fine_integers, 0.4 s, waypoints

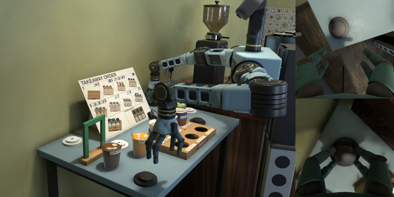R 548 -496 24, 0 0 -100, -95 -30 0, 43, tips 19 -28 131, 19 31 131, -19 29 131, -19 -27 131. L 331 387 131, 0 0 -100, -64 -77 0, 85, tips 19 51 131, 19 -50 131, -19 -51 131, -19 50 131. Base. Camera 192 1308 612, 21 -93 -30, -97 -23 4
54763,-49644,2438,25347,-18500,8,4298,1870,-2823,13077,1857,3094,13111,-1857,2941,13090,-1857,-2720,13061,33089,38656,13066,29534,-10604,5,8492,1862,5068,13061,1857,-5044,13120,-1857,-5080,13130,-1857,5048,13118,0,0,0

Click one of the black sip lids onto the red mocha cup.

54827,-49493,7989,25364,-18501,-11,2798,1861,-2300,13000,1857,2261,13009,-1857,2326,12988,-1857,-2047,12997,33149,38558,13093,29497,-10737,9,8504,1861,5133,13058,1857,-5080,13115,-1857,-5205,13123,-1857,5172,13112,14,2,1
